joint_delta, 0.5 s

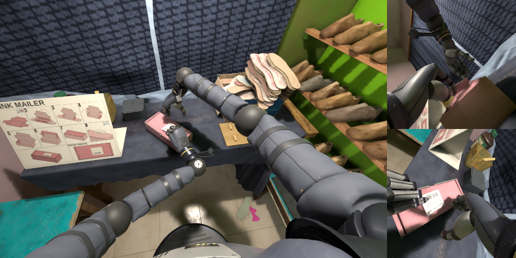R joints 70 4 -61 44 70 -72 -42, 666 -18 855, -1 -23 -97, 29 93 -23, 72, tips 15 3 125, 21 90 125, 4 91 125, -12 91 122, -27 90 109. L joints 29 -1 -70 73 -73 -89 85, 581 9 837, 77 45 -46, -48 -6 -87, 0, tips 16 -42 124, 17 -53 126, 6 -44 66, -10 -41 59, -22 -41 53. Torso joints 670. Base. Head -10 50. Camera 126 -14 1377, 63 -11 -77, -17 -98 0

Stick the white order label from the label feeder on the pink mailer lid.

R497504499510498500506501t500500500i500500500m500500500r500500500l500502499 L497502506512513505483501t502495498i501505498m500500500r500500500l500500500 B500500500
